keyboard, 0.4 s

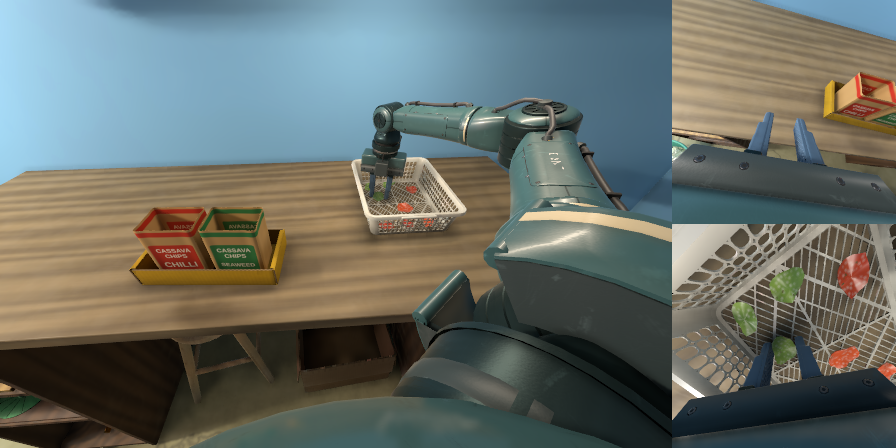R 124 393 605, 0 100 0, 96 0 -27, 31. L -522 234 192, -2 69 72, 100 0 4, 30. Base. Head -41 40. Camera 410, 0 64 77, 100 0 0

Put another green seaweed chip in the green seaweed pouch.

R> a25 r79 s21 q3 x3
